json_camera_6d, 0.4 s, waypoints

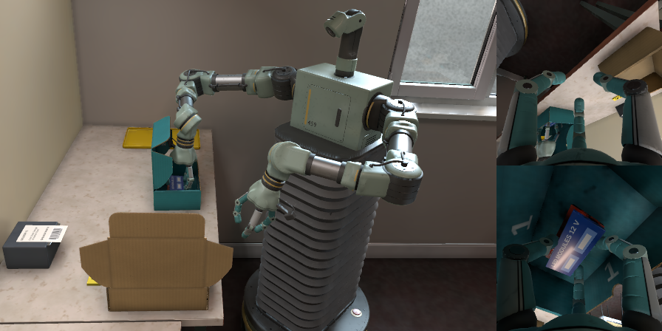R -245 61 1607, -17 88 44, 97 8 22, 60, tips 0 -43 146, 31 17 146, -32 17 146. L -1 169 1232, -41 80 44, -14 42 -90, 50, tips 0 33 146, 29 -16 147, -29 -17 146. Base. Camera 1627, 8 -89 -46
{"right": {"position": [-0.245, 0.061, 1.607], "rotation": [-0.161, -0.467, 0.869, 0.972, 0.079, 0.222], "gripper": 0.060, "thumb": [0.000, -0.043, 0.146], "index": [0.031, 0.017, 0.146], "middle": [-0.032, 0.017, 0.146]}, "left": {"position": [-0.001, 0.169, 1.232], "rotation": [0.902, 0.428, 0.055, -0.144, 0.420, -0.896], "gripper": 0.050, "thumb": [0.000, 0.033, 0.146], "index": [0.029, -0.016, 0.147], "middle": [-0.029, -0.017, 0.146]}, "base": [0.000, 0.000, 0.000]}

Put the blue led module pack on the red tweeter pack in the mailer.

{"right": {"position": [-0.245, 0.064, 1.608], "rotation": [-0.160, -0.467, 0.870, 0.972, 0.081, 0.222], "gripper": 0.067, "thumb": [0.000, -0.047, 0.147], "index": [0.034, 0.019, 0.146], "middle": [-0.035, 0.019, 0.146]}, "left": {"position": [-0.002, 0.169, 1.232], "rotation": [0.902, 0.428, 0.055, -0.144, 0.419, -0.896], "gripper": 0.051, "thumb": [0.000, 0.033, 0.146], "index": [0.028, -0.016, 0.147], "middle": [-0.028, -0.016, 0.147]}, "base": [0.000, 0.000, 0.000]}
